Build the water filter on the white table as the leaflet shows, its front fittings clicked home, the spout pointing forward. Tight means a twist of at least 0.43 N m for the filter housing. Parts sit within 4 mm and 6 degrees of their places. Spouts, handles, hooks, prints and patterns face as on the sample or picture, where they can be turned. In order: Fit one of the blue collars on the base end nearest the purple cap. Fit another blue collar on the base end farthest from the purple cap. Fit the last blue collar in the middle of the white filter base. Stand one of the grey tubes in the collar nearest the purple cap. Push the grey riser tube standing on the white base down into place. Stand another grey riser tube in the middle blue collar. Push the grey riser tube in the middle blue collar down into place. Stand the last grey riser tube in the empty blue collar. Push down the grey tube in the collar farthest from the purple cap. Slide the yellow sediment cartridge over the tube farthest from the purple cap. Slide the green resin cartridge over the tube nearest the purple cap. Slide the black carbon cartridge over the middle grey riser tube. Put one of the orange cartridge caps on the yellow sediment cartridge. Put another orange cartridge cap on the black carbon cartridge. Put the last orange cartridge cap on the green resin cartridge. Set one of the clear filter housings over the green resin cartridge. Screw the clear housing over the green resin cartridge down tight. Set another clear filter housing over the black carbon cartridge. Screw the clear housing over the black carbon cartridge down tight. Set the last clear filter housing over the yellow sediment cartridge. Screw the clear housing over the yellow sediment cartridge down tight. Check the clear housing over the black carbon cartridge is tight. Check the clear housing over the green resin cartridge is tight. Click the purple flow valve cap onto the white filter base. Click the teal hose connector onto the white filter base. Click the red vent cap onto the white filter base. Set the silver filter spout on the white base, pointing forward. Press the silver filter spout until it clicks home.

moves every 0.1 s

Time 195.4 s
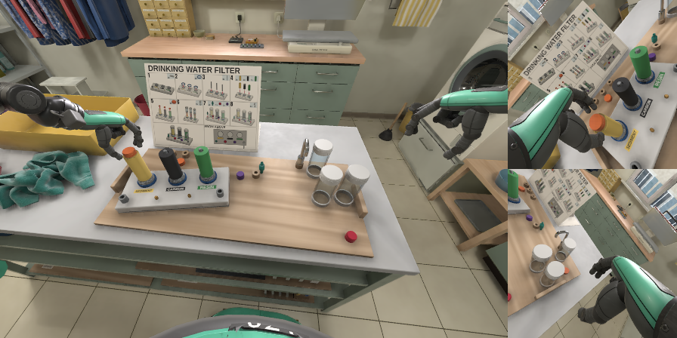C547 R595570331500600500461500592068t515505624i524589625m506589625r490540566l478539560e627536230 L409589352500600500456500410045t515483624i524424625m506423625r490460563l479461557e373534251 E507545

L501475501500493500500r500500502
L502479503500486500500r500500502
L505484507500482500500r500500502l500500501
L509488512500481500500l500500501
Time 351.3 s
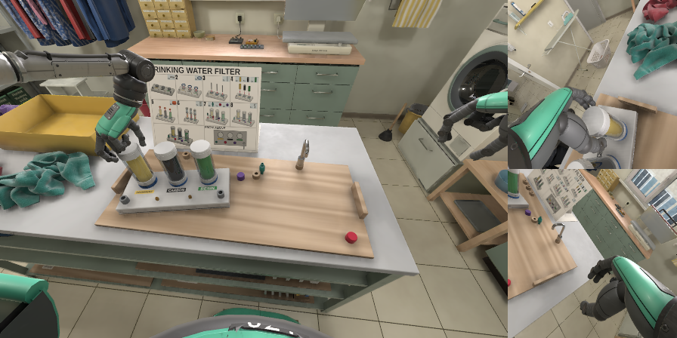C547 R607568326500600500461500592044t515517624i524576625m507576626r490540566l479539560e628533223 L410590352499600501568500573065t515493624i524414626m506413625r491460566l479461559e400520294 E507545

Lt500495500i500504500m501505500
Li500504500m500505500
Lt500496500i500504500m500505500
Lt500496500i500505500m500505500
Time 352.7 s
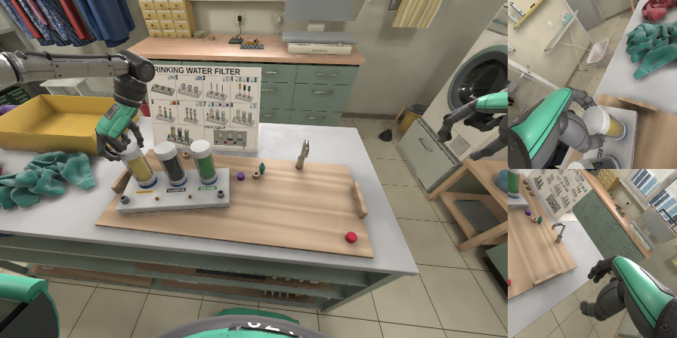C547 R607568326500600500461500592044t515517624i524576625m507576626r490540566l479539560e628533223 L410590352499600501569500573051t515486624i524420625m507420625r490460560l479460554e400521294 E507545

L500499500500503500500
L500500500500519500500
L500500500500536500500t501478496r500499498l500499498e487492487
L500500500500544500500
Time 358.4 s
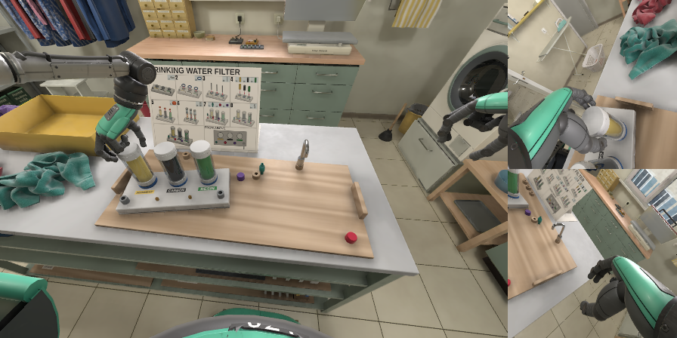C547 R607568326500600500461500592044t515517624i524576625m507576626r490540566l479539560e627533222 L410590352499600501571500571065t515493624i524413625m506413625r490459564l479461559e400520293 E507545

L500500499r500500502
L500499499500499499500
Lt500497500i499503500m500503500
Lt500495500i499505500m500505500
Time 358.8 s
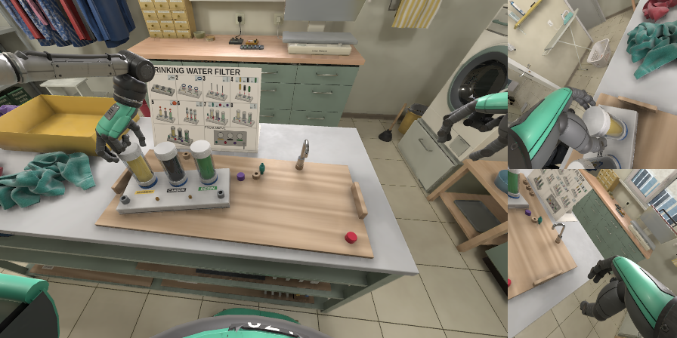C547 R607568326500600500461500592044t515517624i524576625m507576626r490540566l479539560e628533223 L410590352500600501568499573062t515492624i524415625m506415625r490459566l478461560e400521294 E507545

Lm500505500
Lt500496500i500505500m500505500
Lt499496500i500505500m500505500
Lt499496500m501500500r500501500
L500500500t500498500i500501500m500502500
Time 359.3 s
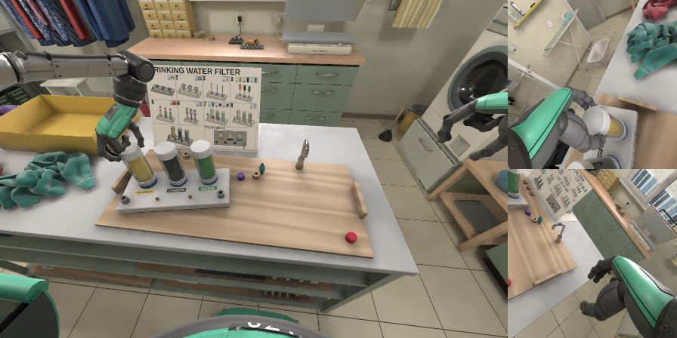C547 R607568326500600500461500592044t515517624i524576625m507576626r490540566l479539560e628533223 L410590352500600501568499573054t515488625i524420626m506419626r490460566l478461560e400521294 E507545

Lt501489499i500504500m500505499r500500498l501500498
Lt501481497i499509499m500510498r500500497l501500497
Lt501478496i499511498m500511497r500500497
Lt501478496i499513498m500513497r500500497l501500497
Lr500500497
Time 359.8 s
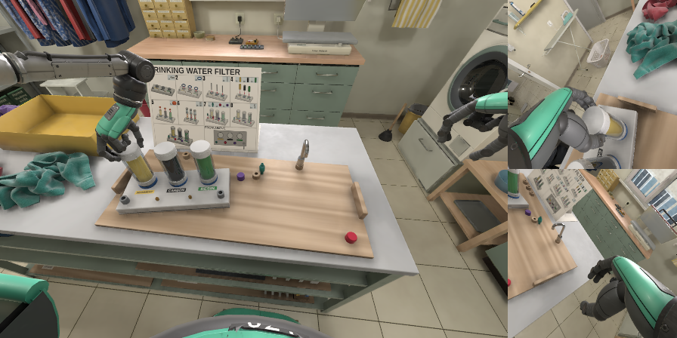C547 R607568326500600500461500592044t515517624i524576625m507576626r490540566l479539560e628533223 L410590352500600501568499573051t515486624i524421625m506420625r490460562l479461556e400521294 E507545

Lr500500497l500500498
Lr500500497l500500498
hold
L500500500500503500500r500499497l500499498
L500500500500519500500
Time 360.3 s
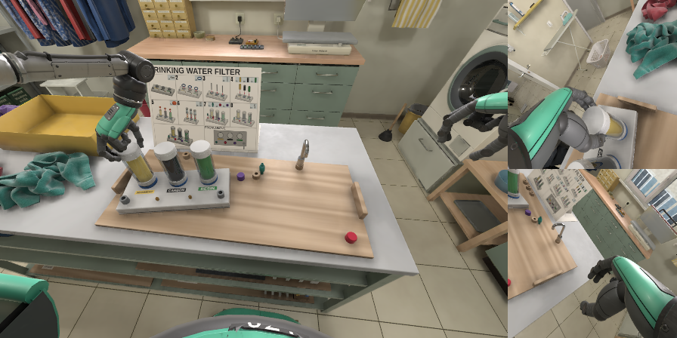C547 R607568326500600500461500592044t515517624i524576625m507576626r490540566l479539560e628533223 L410590352500600501570499572050t516486624i524421625m506420625r491460559l479460554e400521294 E507545

L500500500500536500500
L500500500500545501500t501478496r499499499l500499498e483493483
L500500500500543501500t501483497i499509499m500509498l500499499
L500500500500527500500t500494500i500503500m500503500r500499500l501500500
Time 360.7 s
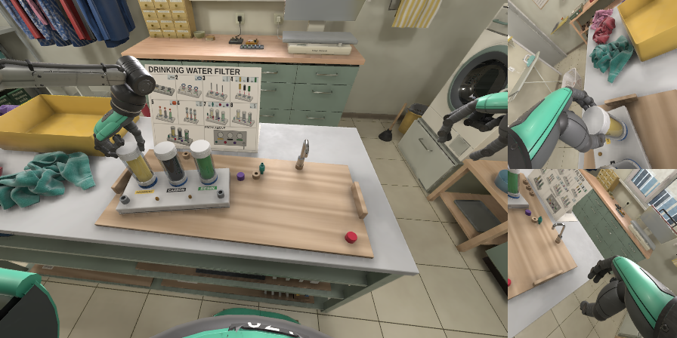C547 R607568326500600500461500592044t515517624i524576625m507576626r490540566l479539560e627533223 L410590352500600501598500521051t516486624i524421625m506420625r490459557l478459552e393518287 E507545

Lt500501500i500499500m500499500r501501501l500501501
Li500499500m500498500
Lt500501500i500498500m500498500
Lt500502500i500498500m500498500
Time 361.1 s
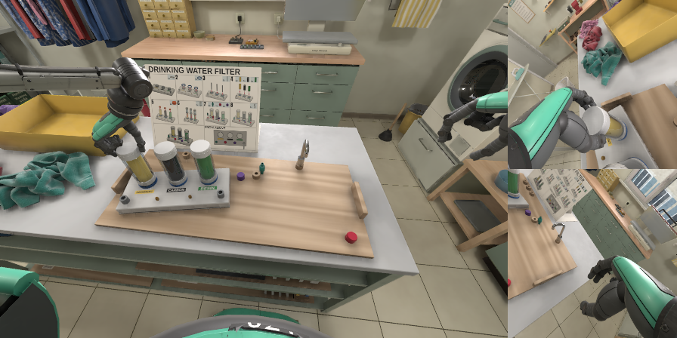C547 R607568326500600500461500592044t515517624i524576625m507576626r490540566l479539560e628533223 L410590352500600501599500513055t516488624i524419625m506418625r491460558l478460553e392518286 E507545

Lt500506500i500495500m500495500r500500501l501500501
Lt499505500r499500503l500500503
Lt499503500m500498500r499501504l500501503
hold
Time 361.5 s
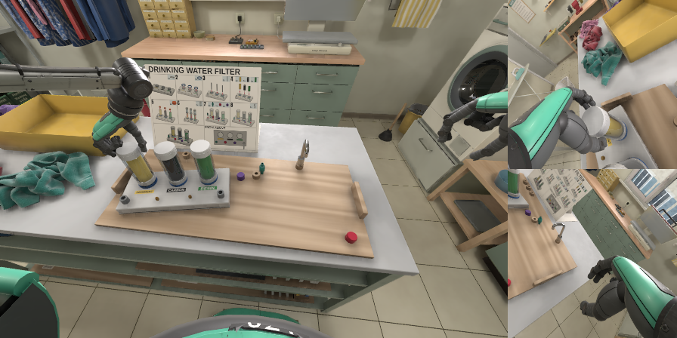C547 R607568326500600500461500592044t515517624i524576625m507576626r490540566l479539560e628533223 L410590352500600501599500513064t515493624i524414625m506413625r490460560l478460555e392518286 E507545

L500500500500497500500r500499504l500500502
L500500500500481500500r500499504l501500502e510499510
L500500500500464500500
L500499501500456500500r500500502l501500502
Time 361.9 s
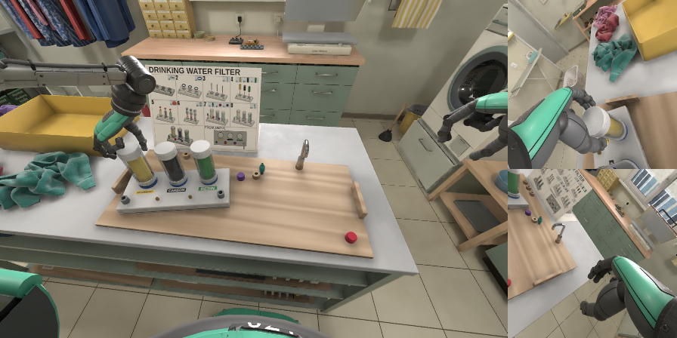C547 R607568326500600500461500592044t515517624i524576625m507576626r490540566l479539560e628533223 L410590352500600501592500539064t515493624i524414625m506414625r490460565l479461557e396519290 E507545

L500500500500457500500l500500502e517506516
L500499500500473500500
hold
hold
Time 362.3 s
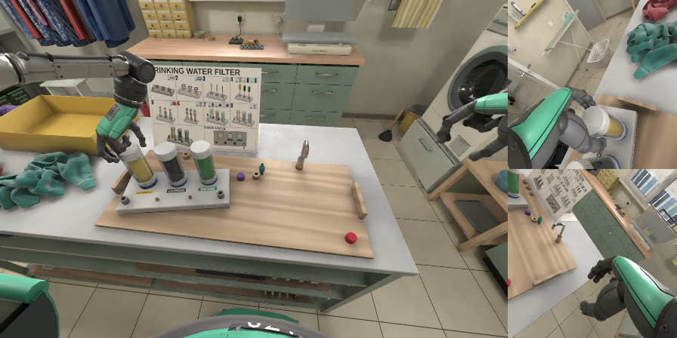C547 R607568326500600500461500592044t515517624i524576625m507576626r490540566l479539560e628533222 L410590352500600501568500573064t515493624i524414625m506414625r490460566l478461559e400521294 E507545

Lt500497500i500503500m500503500
L500500500t500495500i500505500m500505500
Li500505500m500505500
Lt500496500i500505500m500505500
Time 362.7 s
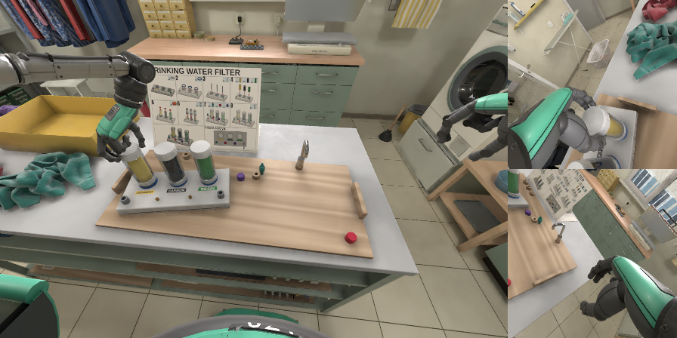C547 R607568326500600500461500592044t515517624i524576625m507576626r490540566l479539560e628533223 L410590352500600501569500573056t515489624i524418625m506418626r490460566l478461559e400521294 E507545

Lt500496500i500505500m500505500
Lt500496500i500501500m501500500
Lt500493500i500503500m500503499
Lt501485498i499506499m500507498r500500497l501500497
Lt501478496i499511498m499511497
Li499511499r500500497
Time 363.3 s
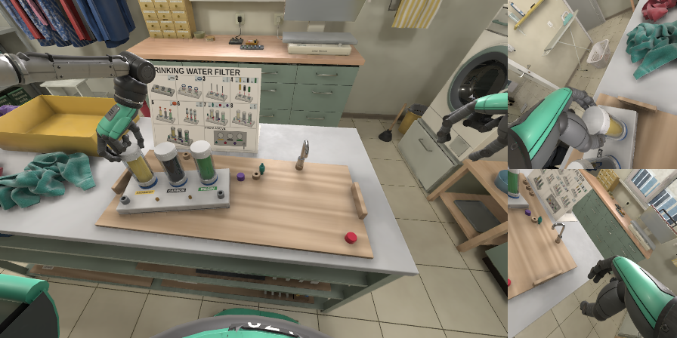C547 R607568326500600500461500592044t515517624i524576625m507576626r490540566l479539560e628533223 L410591352500600501569500573051t515486624i524420625m506420625r490460564l479461557e400521294 E507545

Lt501478496i499512498m500513497r500500497l501500498
Lr500500497l500500498
Ll500500498
L500499500500503500500i499512499r500500497l500500498
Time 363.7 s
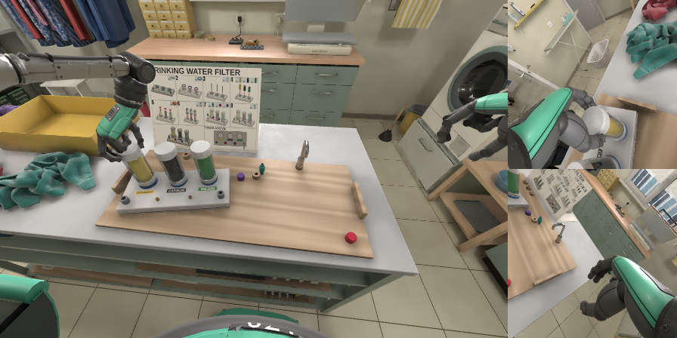C547 R607568326500600500461500592044t515517624i524576625m507576626r490540566l479539560e628533223 L410591352500600501569500572051t516486624i524421625m506420625r490460560l479461554e400521294 E507545

L500499500500519500500
L500500500500536500500r500499497l500499498
L500500500500544500500e482491481
L500500500500543500500t500483498i499509499m500509499
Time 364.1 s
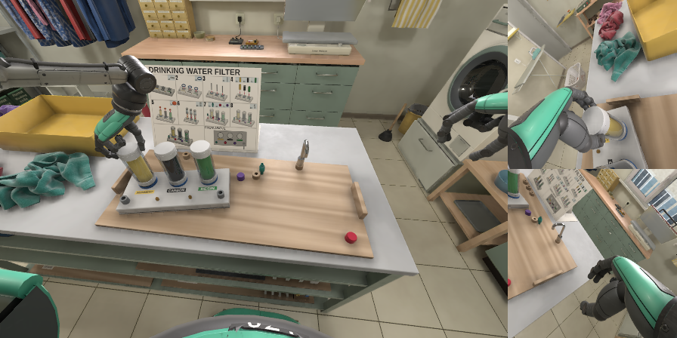C547 R607568326500600500461500592044t515517624i524576625m507576626r490540566l479539560e627533223 L410590352500600501596500528051t516486624i524421625m506421625r491459557l479460552e395518289 E507545

L501500500500527500500t500494500i500503500m500503500r500501501l500501501
Lt500501500i500499500m500499500l500501501
L500500500500501500500t500501500i500499500m500499500
Lt500501500i500498500m500498500
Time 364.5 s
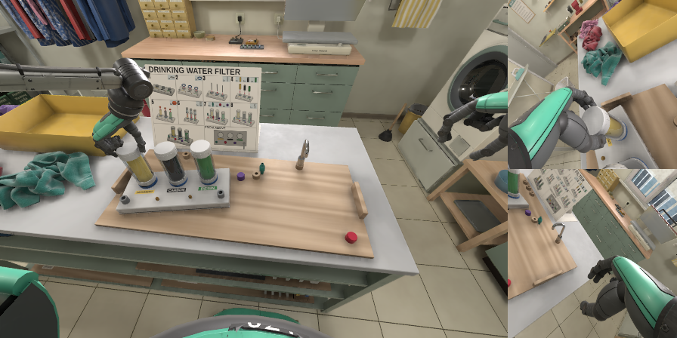C547 R607568326500600500461500592044t515517624i524576625m507576626r490540566l479539560e628533223 L410590352500600501599500513055t516488625i524419626m506419625r491460559l478461553e392518286 E507545

Lt500502500i500498500m500498500
Lt500505500i500495500m500494500r500500501l501500501
Lt499504500r500500503l500500502
L500500500m500497500r500500503l500499504
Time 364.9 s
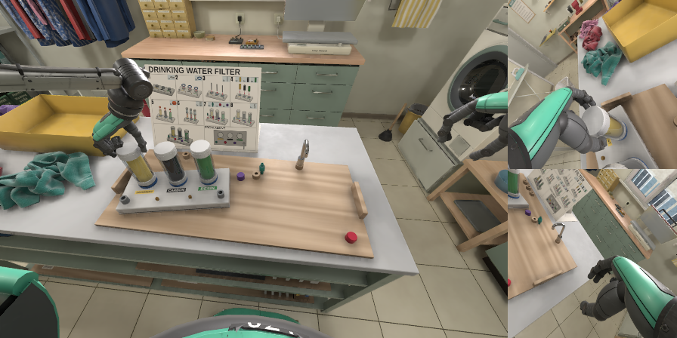C547 R607568326500600500461500592044t515517624i524576625m507576626r490540566l479539560e628533223 L410590352500600501599500513063t516492625i524414626m506413625r491460560l479461554e392518286 E507545

Lr500501503l500500504
L500500500500497500500r500500502l500500503
L500499500500481500500r500500502
L499499500500464500500r500500502l500500502
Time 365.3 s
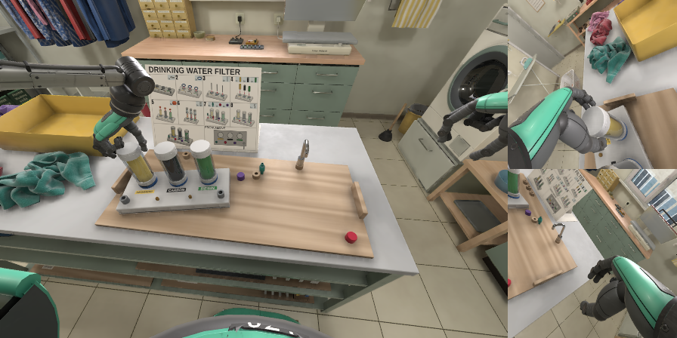C547 R607568326500600500461500592044t515517624i524576625m507576626r490540566l479539560e628533223 L410590352500600501595500532064t515493625i524414626m506413625r491461563l478461558e394518288 E507545

L500500500500456500500e521504521
L500500500500457500500r499500502
L500499500500473500500r499499502
hold
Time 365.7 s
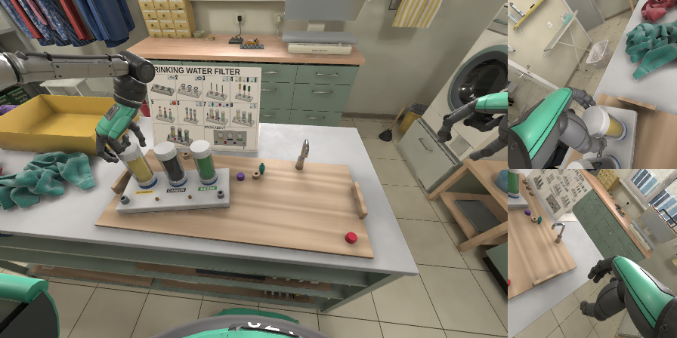C547 R607568326500600500461500592044t515517624i524576625m507576626r490540566l479539560e627533222 L410590352500600501568500573064t515493625i524414626m506413625r490460566l478461560e400521294 E507545

Lr500499501
Lt500498500i500502500m500503500
L500500500500500500500t500496500i500504500m500505500
Lt500496500i500504500m500505500
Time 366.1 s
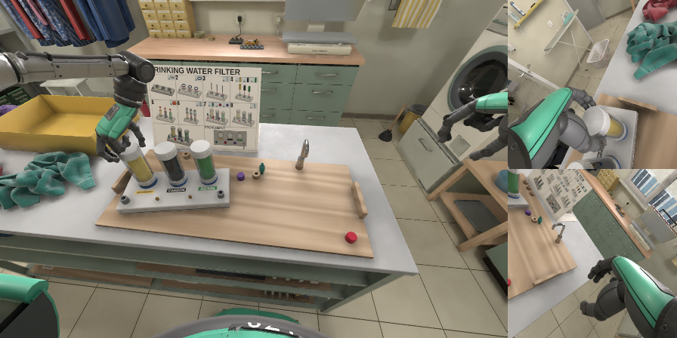C547 R607568326500600500461500592044t515517624i524576625m507576626r490540566l479539560e628533223 L410590352500600501568499573059t515490625i524417626m506417626r490460566l478461560e400521294 E507545

Lt500496500i500505500m500505500
Lt500496500i500505500m500505500
Lt500496500i500505500m500501500
Lt500499500i500501500m500501500
Lt500491499i499503499m500504499r500500498l501500499
Lt501483498i499507499m500509498r500500497l501500497
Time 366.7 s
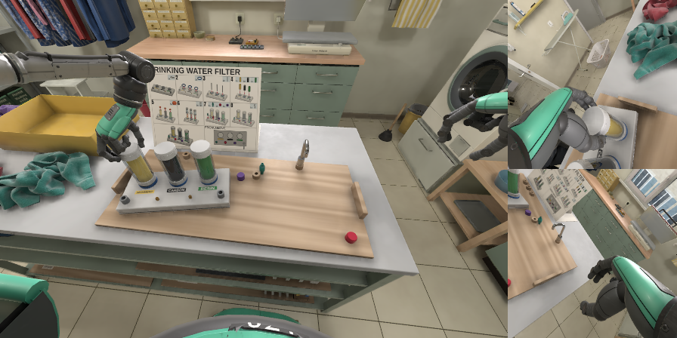C547 R607568326500600500461500592044t515517624i524576625m507576626r490540566l479539560e628533223 L410590352500600501568499573053t515488625i524420626m506420626r490460566l478461559e400521294 E507545

Lt501478496i499511498m500511497
Li499511499r500500497
Lt501478496i499513498m500513497r500500497l501500498
Ll501500498
Lr500500497l500500498
Lt502478496l500500498
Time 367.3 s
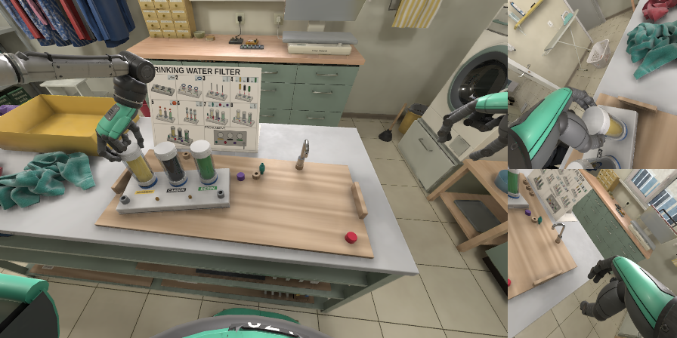C547 R607568326500600500461500592044t515517624i524576625m507576626r490540566l479539560e628533223 L410590352500600501568500573051t515486624i524421625m506421625r490460561l479460555e400521294 E507545

L500499500500503500500
L500499500500519500500i499512499r500499497l500499498
L500500500500536500500
L500500500500545500500e482493482
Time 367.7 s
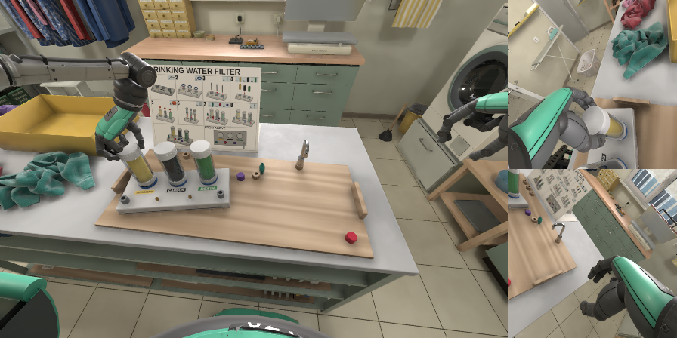C547 R607568326500600500461500592044t515517624i524576625m507576626r490540566l479539560e627533223 L410590352500600501586500552050t516486624i524421625m506421625r490460558l479460553e397520291 E507545

L500500500500543500500t500483498i499509499m500509498l500500499
L501500500500527500500t500494500i499503500m500503500r500500501l501500500
Lt500501500i500499500m500499500l500500501
Li500499500m500499500
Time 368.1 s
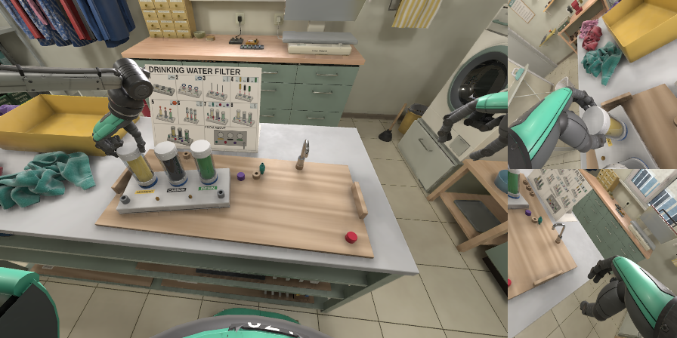C547 R607568326500600500461500592044t515517624i524576625m507576626r490540566l479539560e628533223 L410590352500600501599500512053t516487625i524420626m506420626r490459558l479459552e392518286 E507545

Lt500502500i500498500m500498500
L500500500500500500500t500502500i500498500m500498500
Lt500505500i500495500m500495500r500500501l500501501
Lt499504500m501494500r500500503l500500502
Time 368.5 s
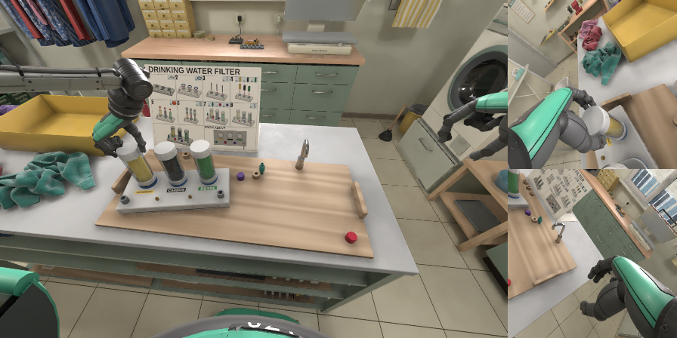C547 R607568326500600500461500592044t515517624i524576625m507576626r490540566l479539560e627533223 L410590352500600501599500512058t516490625i524416626m506417626r490459559l478460553e392518286 E507545

Li500497500m501497500r500500504l500500503
Ll500500503
L500500500500497500500l500500503
L500500500500481500500r500500502e512498512
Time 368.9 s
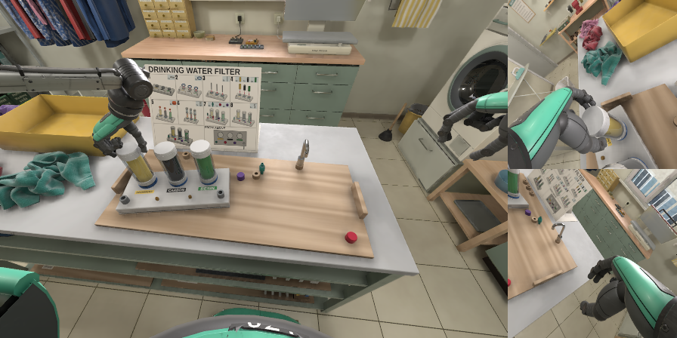C547 R607568326500600500461500592044t515517624i524576625m507576626r490540566l479539560e628533223 L410590352500600501599500514064t515493625i524413626m507414626r490459562l478460557e392519286 E507545

L499499500500463500500
L500499501500455500500r500500502l501500501
L500500501500458500500r500500503l501501502
L500500500500474500500r500500502
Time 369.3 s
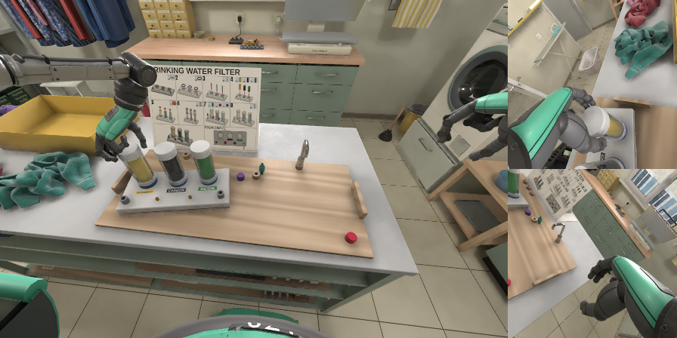C547 R607568326500600500461500592044t515517624i524576625m507576626r490540566l479539560e627533222 L410590352500600501574500567064t515493625i524413626m507414626r490460565l479460559e399521293 E507545

Ll500501501
L500499499500499500500
Lt500498500i500502500m500503500
Lt500495500i500505500m500505500
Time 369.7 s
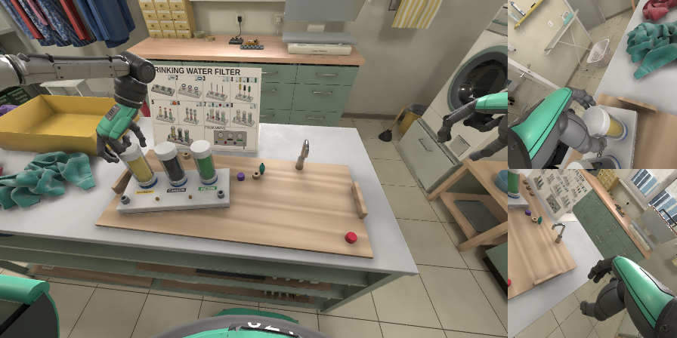C547 R607568326500600500461500592044t515517624i524576625m507576626r490540566l479539560e628533223 L410590352500600501568500573064t515493625i524414626m507414626r490460566l478461560e400521294 E507545

Lm500505500
Lt500496500i500505500m500505500
Lt500496500i500505500m500501500
Lt500496500i500505500
Lt500498500i499501500m500502500
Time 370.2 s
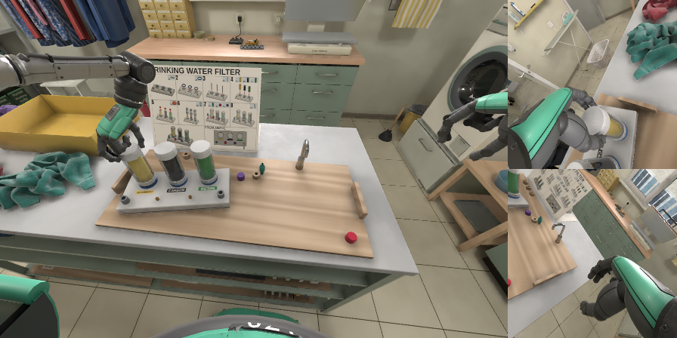C547 R607568326500600500461500592044t515517624i524576625m507576626r490540566l479539560e628533223 L410590352500600501569500573054t515487625i524420626m506419626r490460566l478461560e400521294 E507545

Lt500489499i499505500m500507499r500500498l501500498
Lt501481498i499509499m500511498r500500497
Lt501479496i499511498m500512497l501500497
Lt501478496i499513498m499513497r500500497
Lt501478496r500500497l501500497
hold
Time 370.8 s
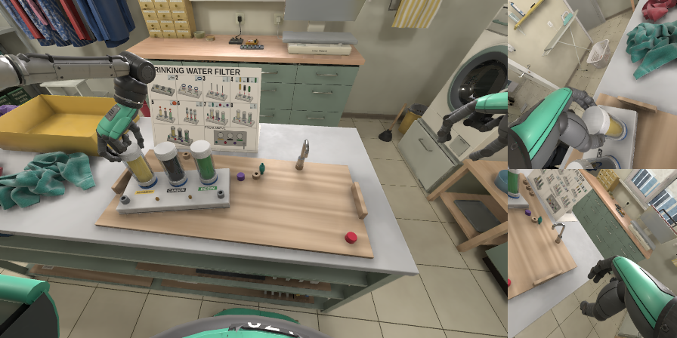C547 R607568326500600500461500592044t515517624i524576625m507576626r490540566l479539560e628533223 L410591352500600501569500573050t515486624i524421625m506420625r491460562l479461556e400521294 E507545

Lm500513497r500500497l500500498
Ll500500498
L500499500500503500500r499500497l500500498
L500499500500519500500e494493493
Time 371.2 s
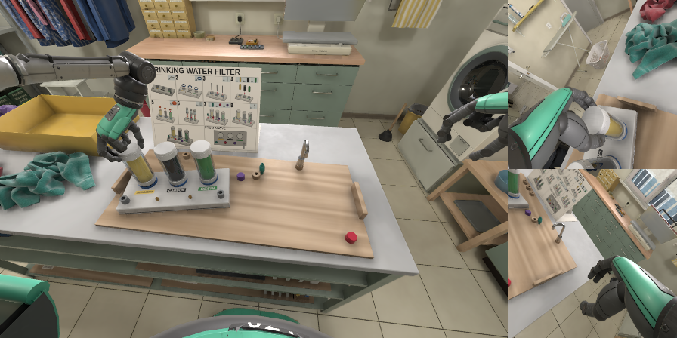C547 R607568326500600500461500592044t515517624i524576625m507576626r490540566l479539560e628533223 L410591352500600501572500569050t515486624i524421625m506420625r490460558l479461553e400521294 E507545

L500500500500536500500r499499498l500499498
L500500500500544500500
L500500500500543500500t501483497i499509499m500509498e481494480
L500500500500527500500t500494500i500503500m500503500r500500501l500500501
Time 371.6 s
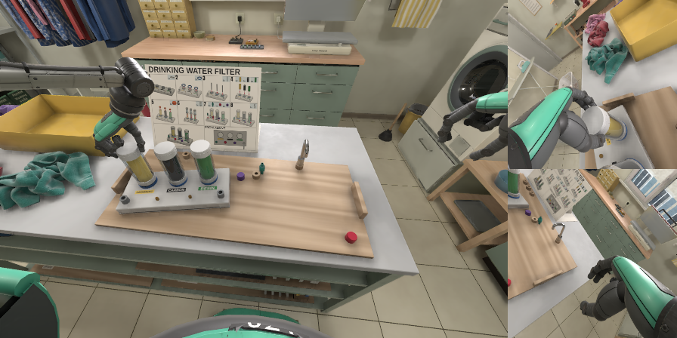C547 R607568326500600500461500592044t515517624i524576625m507576626r490540566l479539560e628533223 L410590352500600501599500516051t516486624i524421625m506420625r490459557l479460552e393518287 E507545

Lt500501500i500499500m500499500r500501501l500501501
L501500500500501500500i500499500m500498500
L501500500t499501500i500498500m500498500
Lt499502500i500498500m500498500
Lt500506500i500495500m500495500r500500501l501500501
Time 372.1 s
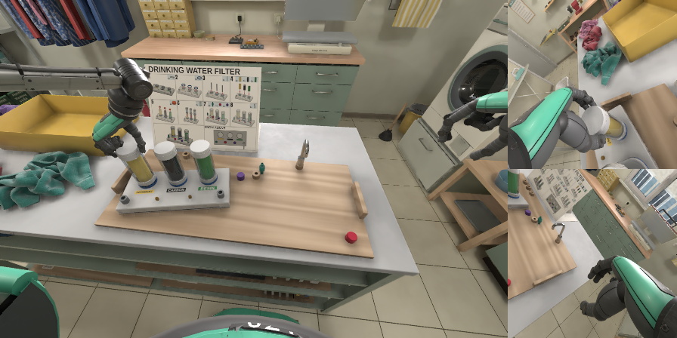C547 R607568326500600500461500592044t515517624i524576625m507576626r490540566l479539560e628533223 L410590352500600501599500513056t515488625i524418625m505417626r490460558l478461553e392518286 E507545

Lt500505500r500500503l501500502
Lm501497500r500500504l500499504
Lt500501500r500501503l500500504
L500500500500497500500r500499504
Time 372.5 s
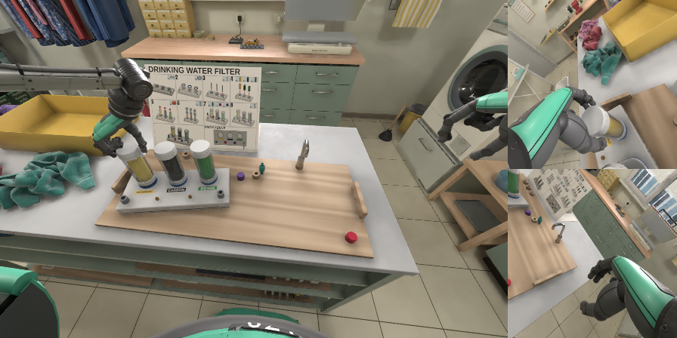C547 R607568326500600500461500592044t515517624i524576625m507576626r490540566l479539560e628533223 L410590352500600501599500513064t515493625i524414625m506413626r490461562l478460556e392518286 E507545

L499500500500481500500r500499504
L499499500500464500500l500500502
L500500500500456500500
L500500501500457500500r500500501e518506517
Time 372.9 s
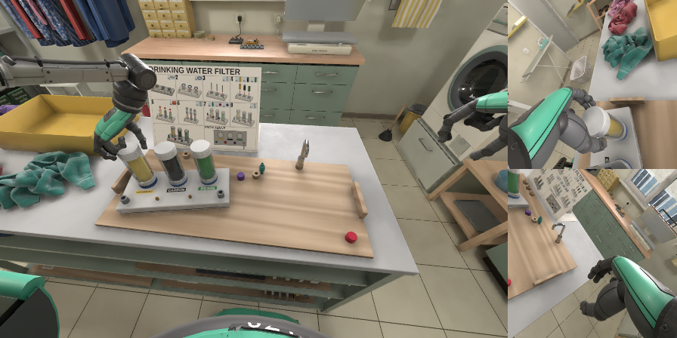C547 R607568326500600500461500592044t515517624i524576625m507576626r490540566l479539560e628533223 L410590352500600501584499555065t515493625i524414625m506413626r490460566l478461559e397520292 E507545

L500499500500473500500l501500501
hold
L500499499500499500500
Lt500498500i500503500m500503500
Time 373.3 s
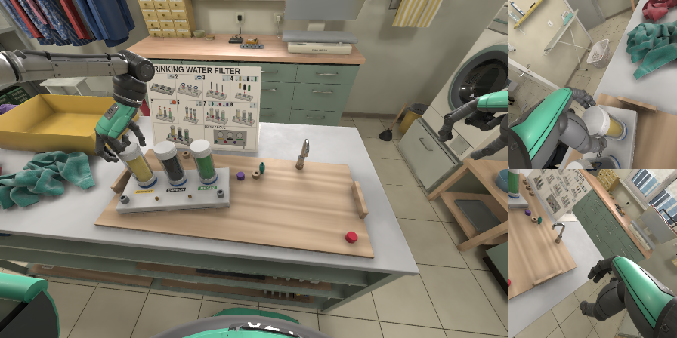C547 R607567326500600500461500592044t515517624i524576625m507576626r490540566l479539560e628533223 L410590352500600501568499573065t515493625i524414625m506413626r490460566l479461560e400520294 E507545

Lt500496500i500505500m500505500
Lm500505500
Lt500496500i500505500m500505500
Lt500496500i500505500m500506500
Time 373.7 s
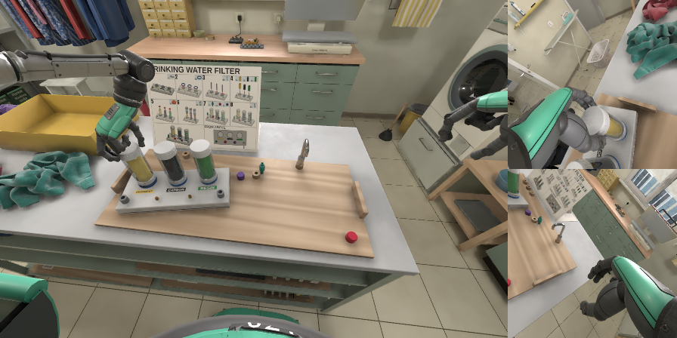C547 R607568326500600500461500592044t515517624i524576625m507576626r490540566l479539560e628533222 L410590351499600501568500573056t515489625i524419625m506418626r490460566l479461560e400520294 E507545

Lt500496500i500505500m500501500
Lt499500500i499501500m500501500
Lt500492499i499503499m500504498r500500499l500500499
Lt501483498i499507499m500509498r500500497l500500497
Lt501478496i499511498m500511497
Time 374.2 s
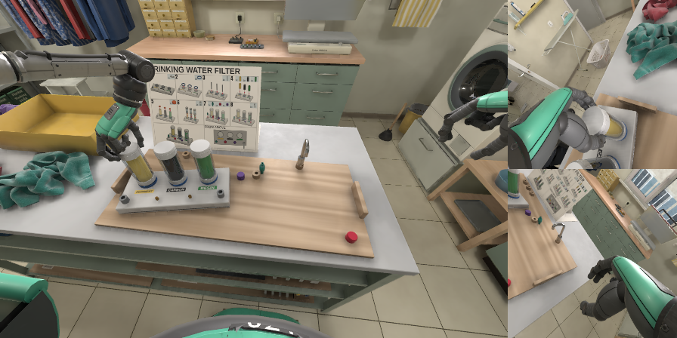C547 R607568326500600500461500592044t515517624i524576625m507576626r490540566l479539560e628533223 L410590351499600501568500573052t515487624i524421625m506420625r490460565l479461558e400520294 E507545

Li499511499r500500497
Lt501478496i499513498m499513497r500500497l501499498
Ll501499498
Lr500500497l501499498
Lr500500497l500500498
L500499500500503500500
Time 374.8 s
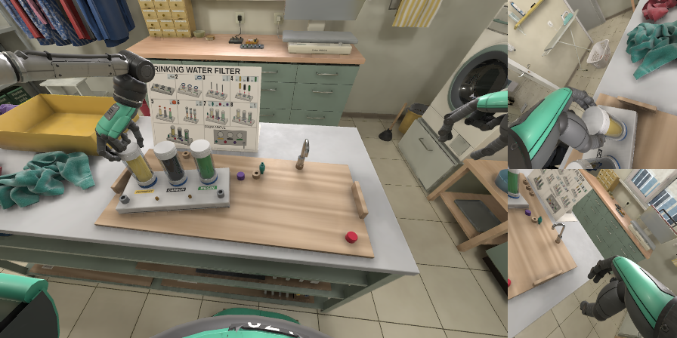C547 R607568326500600500461500592044t515517624i524576625m507576626r490540566l479539560e628533223 L410590352499600501568500573050t515486624i524421625m506421625r490460560l479460554e401520294 E507545

L500499500500519500500r500499497l500500498
L500500500500536500500
L501500500500545500500e482492482
L501500499500543500500t500484498i499509499m500509498l500499499
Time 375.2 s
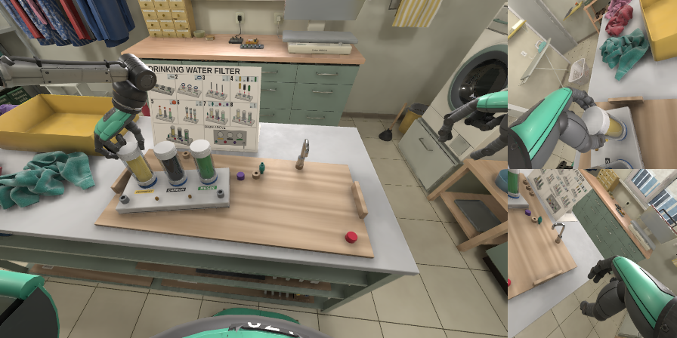C547 R607568326500600500461500592044t515517624i524576625m507576626r490540566l479539560e627533223 L410590352500600501593500536050t516486624i524421625m506421625r490459557l479460552e395519289 E507545

L501500499500527500500t500494500i500503500m500503500l500499500
Lt499500500i500499500m500499500r500500501l500500501
Lt499501500i500499500m500499500
L501500500t499501500i500498500m500498500
